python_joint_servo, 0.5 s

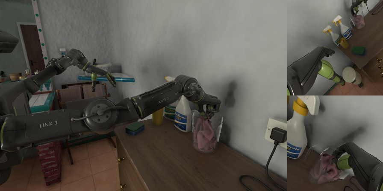R joints 90 14 -37 20 43 -53 -5, 790 -289 148, 26 1 -96, 96 3 27, 0, tips 17 45 122, 24 59 126, 5 53 124, -10 43 56, -22 42 51. L joints 119 52 -87 122 79 -76 59, 452 135 229, 18 -5 -98, -94 27 -18, 96, tips 15 12 123, 21 -106 124, 4 -106 125, -13 -107 122, -28 -104 102. Torso joints 331. Camera 282 -696 427, 43 86 -29, 89 -45 -2
right.servo_j([1.572, 0.250, -0.639, 0.344, 0.742, -0.932, -0.082])
right.gripper.move(0.000)
right.move_thumb(0.017, 0.045, 0.122)
right.move_index(0.024, 0.059, 0.126)
right.move_middle(0.005, 0.053, 0.124)
right.move_ring(-0.010, 0.043, 0.056)
right.move_little(-0.022, 0.042, 0.051)
left.servo_j([2.081, 0.904, -1.516, 2.131, 1.385, -1.323, 1.024])
left.gripper.move(0.096)
left.move_thumb(0.015, 0.012, 0.123)
left.move_index(0.021, -0.106, 0.124)
left.move_middle(0.004, -0.106, 0.125)
left.move_ring(-0.013, -0.107, 0.122)
left.move_little(-0.028, -0.104, 0.102)
torso.move(0.331)

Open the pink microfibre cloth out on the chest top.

right.servo_j([1.678, 0.208, -0.641, 0.231, 0.724, -0.950, -0.096])
right.move_thumb(0.018, 0.067, 0.110)
right.move_index(0.020, 0.042, 0.119)
right.move_middle(0.005, 0.042, 0.118)
right.move_ring(-0.011, 0.042, 0.056)
right.move_little(-0.021, 0.041, 0.051)
